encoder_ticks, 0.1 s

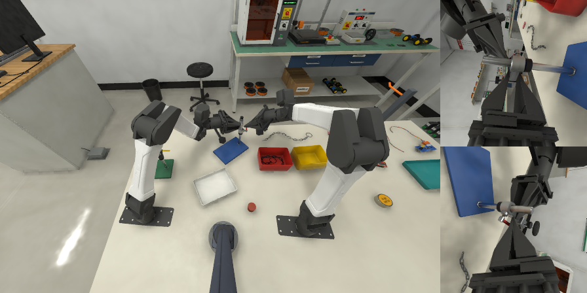R joints 11 14 107 18 50 54, 447 -81 133, 36 74 -57, 26 51 82, 0. L joints 25 36 113 -52 44 84, 463 -53 115, 33 -94 -9, -2 9 -100, 16. Camera -85 5 639, 62 4 -78, 7 -100 0
2179,2206,3268,2251,2611,2663,0,2329,2461,3328,1461,2549,3005,16

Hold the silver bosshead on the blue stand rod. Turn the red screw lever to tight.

2176,2232,3263,2232,2609,2661,0,2329,2461,3328,1461,2549,3005,6
